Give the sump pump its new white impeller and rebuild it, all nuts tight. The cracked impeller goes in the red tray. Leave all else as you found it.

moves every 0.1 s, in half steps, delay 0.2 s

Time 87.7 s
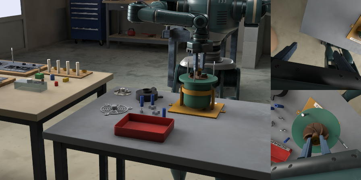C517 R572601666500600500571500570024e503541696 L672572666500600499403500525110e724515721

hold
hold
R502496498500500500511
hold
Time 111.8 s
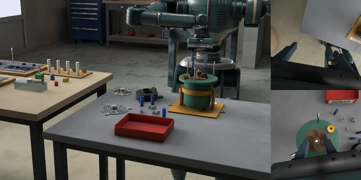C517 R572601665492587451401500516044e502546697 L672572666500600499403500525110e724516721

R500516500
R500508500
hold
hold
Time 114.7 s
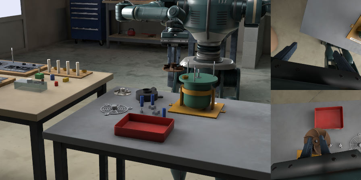C517 R536588625492587451401500516022e489542707 L672572666500600499403500525110e724515721

R444558440
R449566444
R453574447
R458580453
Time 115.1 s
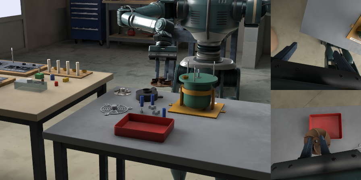C517 R522603610492587451401500516022e492548704 L672572666500600499403500525110e724515721

R467586462
R478590470
R487580479
R495562491
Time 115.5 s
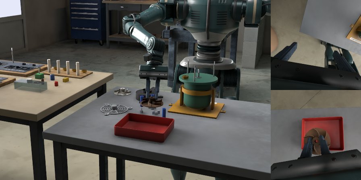C517 R515622602492587451401500516022e499558700 L672572666500600499403500525110e724515721

R502540498
R502518500
hold
hold
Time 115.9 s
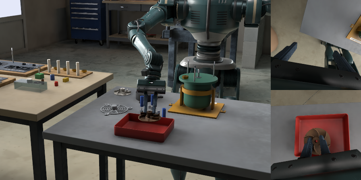C517 R514629601491586450401499516022e503562699 L672572666500600499403500525110e724515721

R499506490
R494514483
R497532488
R500548496
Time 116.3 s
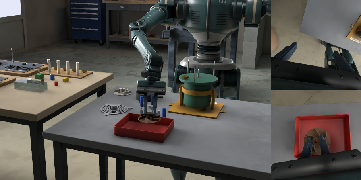C517 R514630599492587451401500516022e506563698 L672572666500600499403500525110e724515721

R500546500500500500500
R500534500
R500522500
R500516500
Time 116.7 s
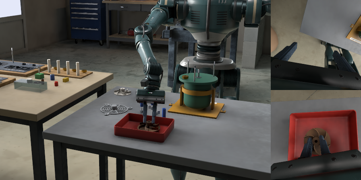C517 R514639599492587451401500516022e512568697 L672572666500600499403500525110e724515721

hold
hold
hold
R500508502502500498534
hold
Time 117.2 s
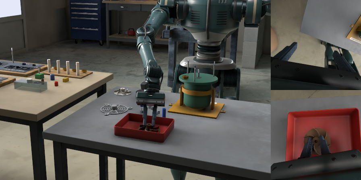C517 R514640598491586450401500516022e513569697 L672572666500600499403500525110e724515721

R500506500500500500500
hold
hold
hold
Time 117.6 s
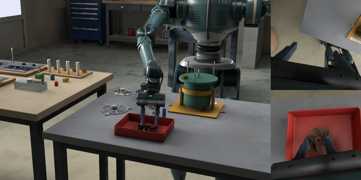C517 R514641598492586450401500516056e514569696 L673572666500600499403500525110e724515721

R498498502
R498486502
R498472500
R500462500
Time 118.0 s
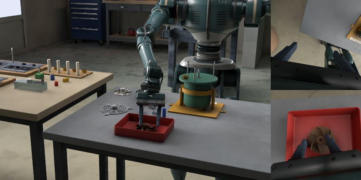C517 R513639599492587451401500516056e512568697 L672572666500600499403500525110e724515721

R496460519502500500500
R490460554508500499500
R482464583510500499500
R480470601512500497500
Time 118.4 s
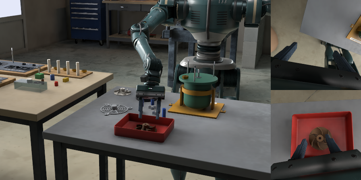C517 R513631604492588453401500516056e502563701 L673572666500600499403500525110e724515721

R479476609514500496500e418470568
R479480609514500496500e428470571
R479482609512500497500
R479486611514500498500
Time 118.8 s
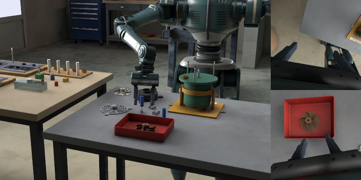C517 R507625629494592461401500516056e483557715 L672572666500600499403500525110e724515721

R479488611514500498500
R481488611514500496500
R479490611514500496500
R479492611514500496500
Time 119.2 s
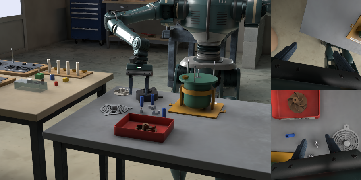C517 R502623650495595468401500517056e471553732 L672572666500600499403500525110e724515721

R479494611514500498500
R479496611514498498500
R479500611514498496500
R479502613514500496500
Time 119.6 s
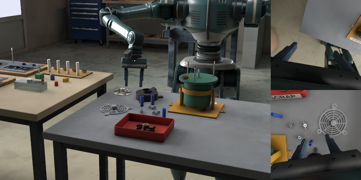C517 R497621674496597477401500516056e465550751 L672572666500600499403500525110e724515721

R479504611514500496500
R479508611514500498500
R479514609512500499500
R481520607512500497500
